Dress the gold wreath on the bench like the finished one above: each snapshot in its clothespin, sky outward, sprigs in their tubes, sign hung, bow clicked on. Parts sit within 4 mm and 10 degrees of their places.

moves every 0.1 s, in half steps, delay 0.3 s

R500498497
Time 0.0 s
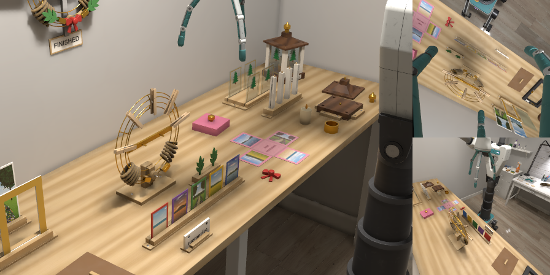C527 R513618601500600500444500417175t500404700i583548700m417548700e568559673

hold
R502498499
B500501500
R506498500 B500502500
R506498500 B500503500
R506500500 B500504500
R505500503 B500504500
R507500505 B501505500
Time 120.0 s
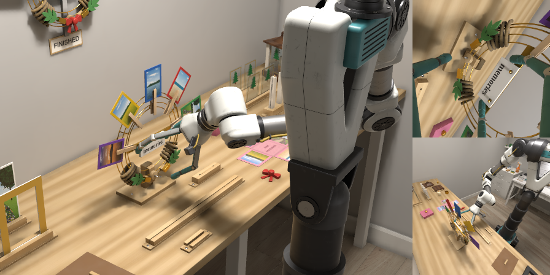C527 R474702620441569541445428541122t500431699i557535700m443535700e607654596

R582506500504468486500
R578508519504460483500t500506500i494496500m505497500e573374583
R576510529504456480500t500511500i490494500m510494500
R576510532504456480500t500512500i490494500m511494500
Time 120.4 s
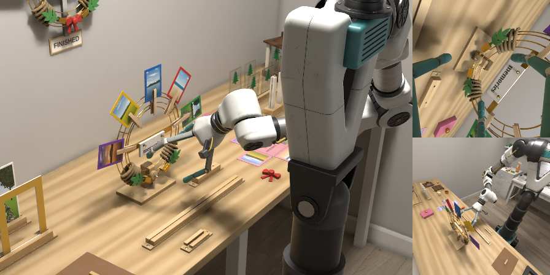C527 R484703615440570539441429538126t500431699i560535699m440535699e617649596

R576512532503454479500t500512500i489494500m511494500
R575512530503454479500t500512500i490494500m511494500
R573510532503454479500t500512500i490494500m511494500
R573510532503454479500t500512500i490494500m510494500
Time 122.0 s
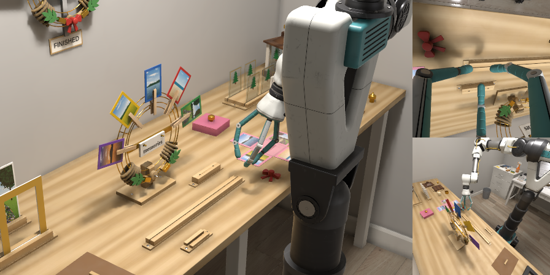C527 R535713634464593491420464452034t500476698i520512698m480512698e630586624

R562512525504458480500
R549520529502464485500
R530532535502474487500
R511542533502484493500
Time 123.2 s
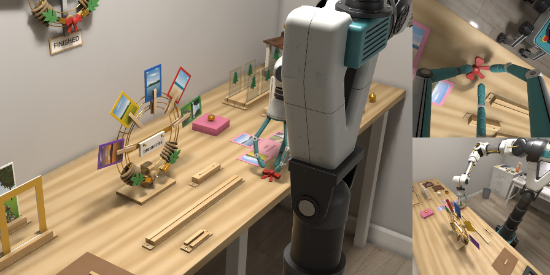C527 R554725647489598483445480419039t500474699i522513700m478513699e626597624

R497530503
R497528500
R500518497
hold
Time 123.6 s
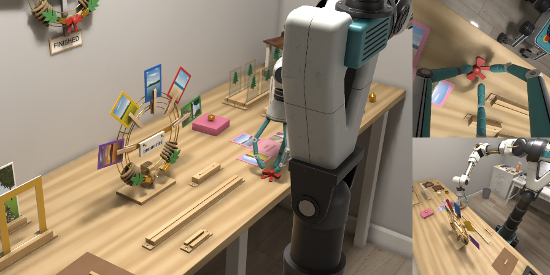C527 R553727648489598483445480419039t500474699i522513700m478513699e626599624

hold
Rt500502500i498499500m502499500
Rt500507500i493496500m507496500
Rt500511500i490494500m510494500
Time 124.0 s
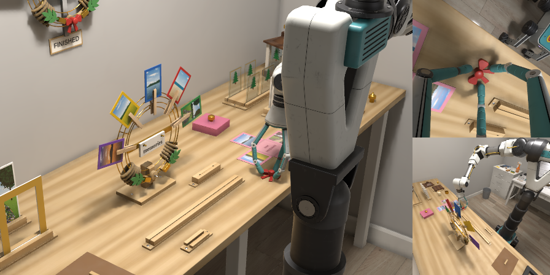C527 R553731648489598484445481419039t500474699i522513700m478513699e625602624

Rt500511500i490494500m510494500
Rt500503500i496497499m504498499
Rt500505498i493496497m506496497
Rt500508496i489493495m510493495
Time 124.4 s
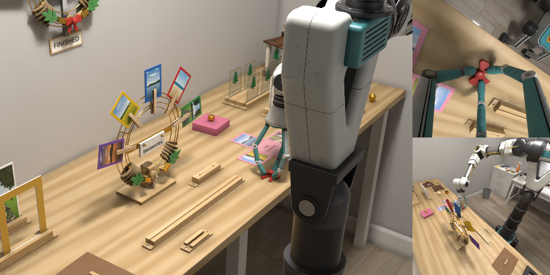C527 R553731648489598484445481419021t500483699i514508700m486509699e625602624

hold
Rt500510497i490493496m511492496
hold
hold
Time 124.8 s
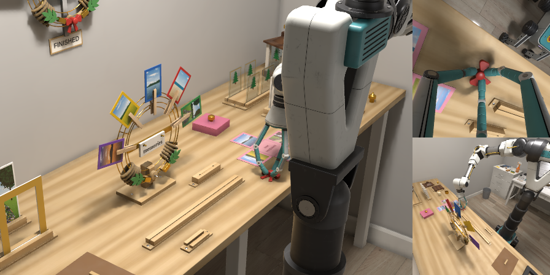C527 R553731648489598484445481419014t500485698i509506698m490507698e625602624

R500480497m510492496
R502460493
R508438479
R515432463502498499500
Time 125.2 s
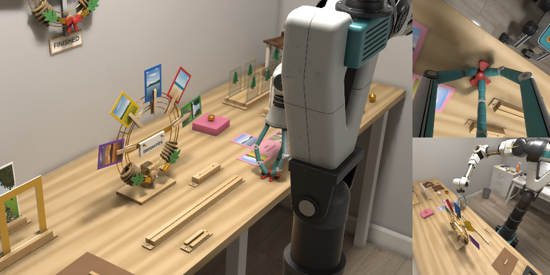C527 R553731648489598484445481419013t500485698i509506698m490507698e625602624

R503440452511492501500
R484454448522484504500
R464472449531478508500
R452486454536474508500
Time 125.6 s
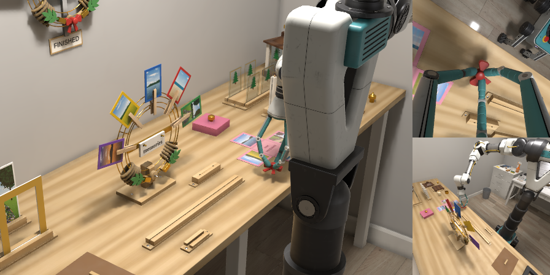C527 R555722645489598485445482419013t500485698i509506698m490507698e627594624

R446494460538474510500
R443498462538474510500
R444496464538474510500
R444496464539474508500
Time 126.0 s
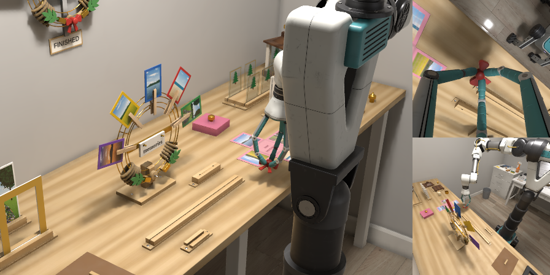C527 R549717639487599501456495410013t500485698i509506698m490507698e630588624

R446498465540474510500
R447498467540474510500
R445498468540474510500
R447500467539474508500m509491496
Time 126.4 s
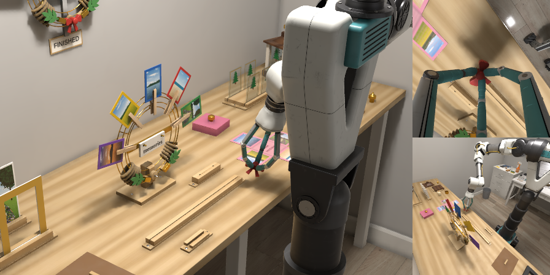C527 R539717634481596520470514406013t500485698i509506698m490507698e629596623

R445500468539474508500
R445500468540474510500
R447500467540474510500
R447500467540474510500
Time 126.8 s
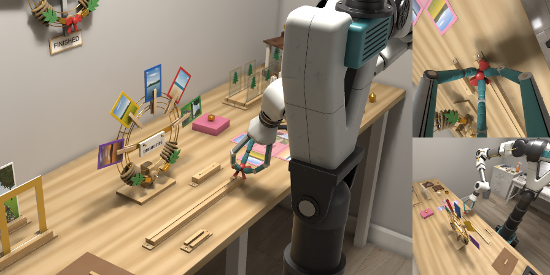C527 R530717630471588538483534408013t500485699i509506698m490507698e628609620

R448500468539474508500
R447502470541474507500
R447502470541474507500
R447502470540474510500
